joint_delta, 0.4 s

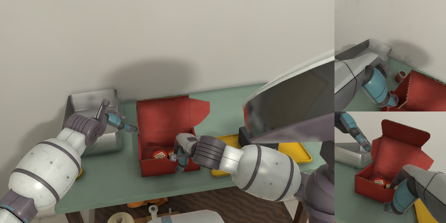R joints 66 20 -60 110 5 -79 74, 708 118 70, 21 28 -94, 98 -7 20, 28, tips 22 25 154, 22 92 155, 8 54 92. L joints 68 57 -45 100 55 -42 85, 841 282 167, 29 -72 -63, -88 -46 12, 65, tips 21 -13 153, 30 -98 155, 6 -99 155. Torso joints 445. Base. Camera -79 212 883, 80 -7 -60, -14 -99 -7

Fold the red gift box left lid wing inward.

R495501500494502511503499t500500500i500500500m500501504 L546472482396819505135499t501498501i500500500 B500500500
